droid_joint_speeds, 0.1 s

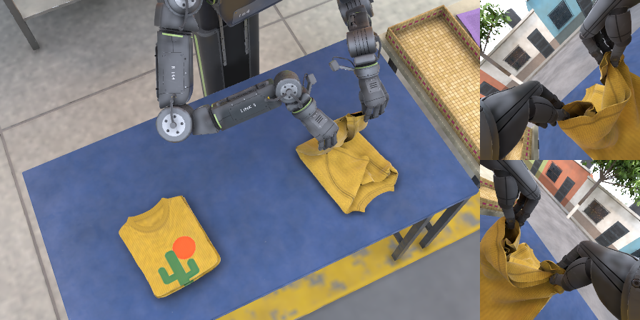R joints 42 33 -64 122 15 -77 57, 484 -31 958, 19 10 -98, 94 29 21, 0, tips 13 29 105, 18 43 106, 4 42 106, -11 38 103, -23 40 92. L joints 12 20 -26 127 9 -81 24, 480 99 958, 20 -8 -98, -95 21 -21, 0, tips 16 -36 106, 19 -46 107, 4 -37 103, -11 -38 102, -24 -40 92. Torso joints 779. Base. Camera 975 -553 2268, -39 20 -90, 53 85 -4

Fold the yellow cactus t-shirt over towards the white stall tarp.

[-0.05, -0.02, -0.02, -0.15, -0.22, 0.25, 0.01, 1.00, 0.000, 0.000, 0.000, 0.000, 0.000, 0.000, 0.000, 0.000, 0.000, 0.000, 0.000, 0.000, 0.000, 0.000, 0.000, -0.03, 0.04, 0.03, -0.14, -0.03, 0.32, -0.04, 1.00, 0.000, 0.000, 0.000, 0.000, 0.000, 0.000, 0.000, 0.000, 0.000, 0.000, 0.000, 0.000, 0.000, 0.000, 0.000, 0.000, 0.000, 0.000, 0.00]
